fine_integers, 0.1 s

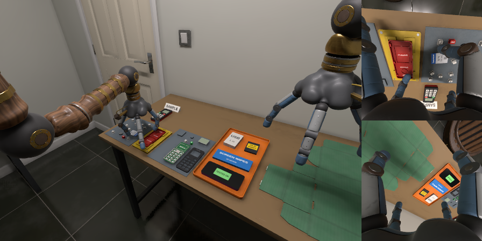R 623 -267 1045, 0 0 -100, 0 100 0, 195, tips 0 -110 179, 109 0 179, 0 109 179, -109 0 179. L 548 382 842, 4 0 -100, -78 62 -3, 109, tips 0 67 179, 146 0 157, 0 -62 179, -144 0 159. Base. Camera 105 -255 1358, 64 55 -53, 63 -78 -5
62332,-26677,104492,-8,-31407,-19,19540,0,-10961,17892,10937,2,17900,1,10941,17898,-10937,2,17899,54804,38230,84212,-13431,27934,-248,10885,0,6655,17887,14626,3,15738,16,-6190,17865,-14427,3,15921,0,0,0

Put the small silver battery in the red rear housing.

62346,-26665,104486,-9,-31400,-14,19540,0,-10955,17894,10935,2,17900,1,10935,17900,-10935,2,17900,54066,40953,84165,-8460,29679,-43,8762,0,5455,17887,14540,3,15733,16,-4990,17865,-14601,4,15754,-1,-10,-6
